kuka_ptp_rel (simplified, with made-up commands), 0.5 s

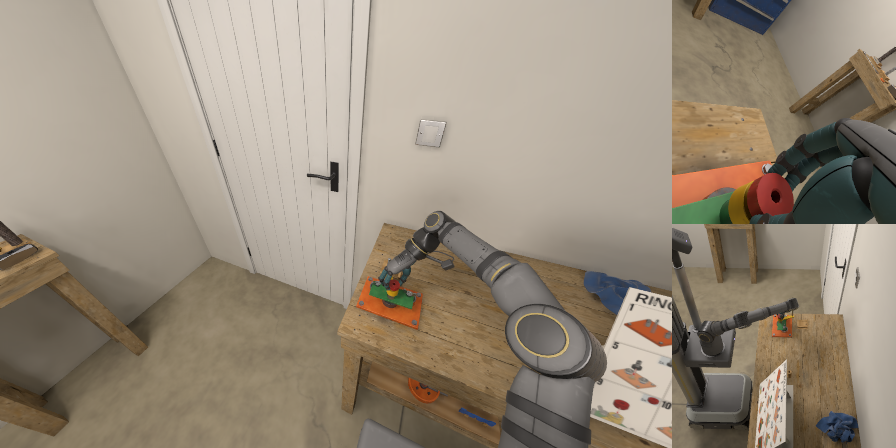R joints 15 53 54 65 -4 84 -98, 478 201 102, 0 0 -100, -59 81 0, 26, tips 13 19 104, 20 58 105, 5 57 105. Torso joints 475. Base. Camera 21 193 642, 74 31 -60, 39 -92 0

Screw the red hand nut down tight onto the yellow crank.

PTP_REL {A1 10.10, A2 -15.21, A3 -0.79, A4 22.61, A5 10.32, A6 -28.29, A7 20.90}
GRIP(10.8)
SET_thumb({thumb_x 0.3, thumb_y -0.9, thumb_z 0.7})
SET_index({index_x -0.1, index_y 0.8, index_z 0.5})
SET_middle({middle_x -0.1, middle_y 0.2, middle_z 0.5})
